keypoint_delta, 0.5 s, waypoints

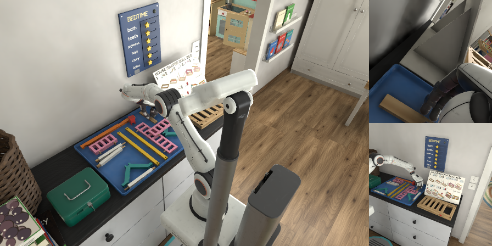R -201 1053 1247, 0 100 0, 70 0 71, 11, tips 22 50 177, 33 83 178, 9 83 178, -14 57 93, -30 55 84. Base. Camera 1086, 1 67 75, 100 -2 0

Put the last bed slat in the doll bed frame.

R499501501509501507493501491t500504499i500494499m500496500r500500500l501501500 B500500500
